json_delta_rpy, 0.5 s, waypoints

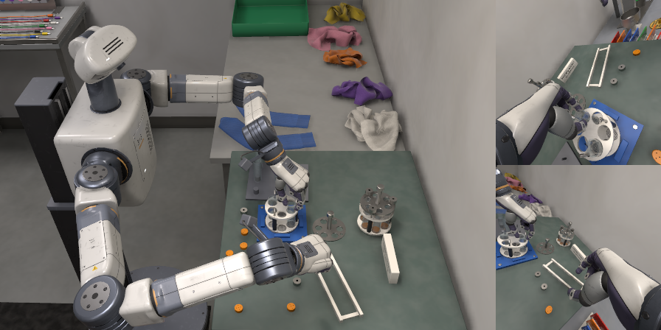R 559 -376 182, 0 30 -95, 82 55 18, 21, tips 15 22 125, 15 71 126, 7 44 74, -10 40 66, -22 39 59. L 535 -109 98, 1 -1 -100, -87 50 -1, 10, tips 14 -29 124, 15 -64 125, 7 -45 63, -10 -43 56, -22 -42 51. Camera 495 -1081 1069, -6 76 -65, 100 4 -4

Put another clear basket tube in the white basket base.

{"right": {"position": {"x": -0.2, "y": 0.1, "z": 0.3}, "thumb": {"thumb_x": 0.0, "thumb_y": 0.0, "thumb_z": -0.5}, "index": {"index_x": -0.1, "index_y": 0.2, "index_z": 0.0}, "middle": {"middle_x": -0.1, "middle_y": 0.1, "middle_z": -0.1}, "ring": {"ring_x": -0.4, "ring_y": 0.1, "ring_z": -0.5}, "little": {"little_x": 1.0, "little_y": -0.6, "little_z": -0.5}}, "left": {"position": {"x": -0.1, "y": 0.6, "z": -3.4}, "grip": 0.00, "thumb": {"thumb_x": 1.6, "thumb_y": -12.7, "thumb_z": -3.6}, "index": {"index_x": 1.6, "index_y": 13.0, "index_z": -3.6}, "middle": {"middle_x": 0.0, "middle_y": 0.0, "middle_z": -0.1}, "ring": {"ring_x": -0.1, "ring_y": -0.3, "ring_z": -0.1}, "little": {"little_x": 0.7, "little_y": 0.8, "little_z": 0.4}}}
